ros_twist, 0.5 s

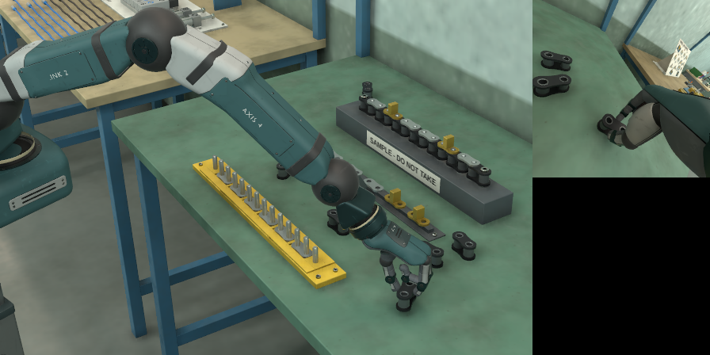R 423 -616 40, 11 4 -99, 35 -94 0, 12, tips 15 27 124, 15 63 125, 6 44 70. Base. Camera -566 -1304 950, 60 62 -50, 70 -72 -5

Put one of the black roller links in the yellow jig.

twist: {linear: {x: 0.000, y: 0.000, z: 0.018}, angular: {x: 0.00, y: 0.00, z: 0.00}}
gripper: {position: 0.000}
thumb: {thumb_x: 0.000, thumb_y: 0.000, thumb_z: 0.000}
index: {index_x: 0.000, index_y: 0.000, index_z: 0.000}
middle: {middle_x: 0.000, middle_y: 0.000, middle_z: -0.005}
cmd_vel: {linear: {x: 0.000, y: 0.000}, angular: {z: 0.000}}
